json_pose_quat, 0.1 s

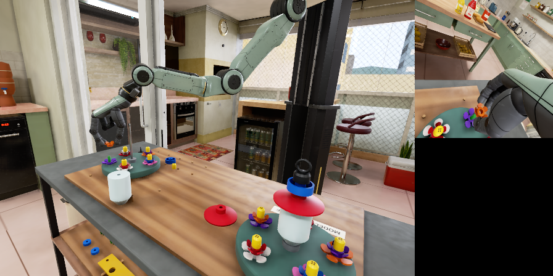R 815 42 133, -1 0 -100, 98 -19 -1, 29, tips 19 32 149, 31 79 150, 8 79 150, -13 51 68. Base. Camera 725 826 345, -33 -91 -26, -94 33 3
{"arm": {"position": [0.815, 0.042, 0.133], "rotation": [0.002, -0.770, -0.638, 0.001], "gripper": 0.029, "thumb": [0.019, 0.032, 0.149], "index": [0.031, 0.079, 0.150], "middle": [0.008, 0.079, 0.150], "ring": [-0.013, 0.051, 0.068]}, "base": [0.000, 0.000, 0.000]}

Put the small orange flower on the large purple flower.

{"arm": {"position": [0.821, 0.029, 0.120], "rotation": [-0.001, -0.800, -0.600, 0.001], "gripper": 0.014, "thumb": [0.020, 0.041, 0.147], "index": [0.030, 0.075, 0.149], "middle": [0.007, 0.074, 0.148]}}
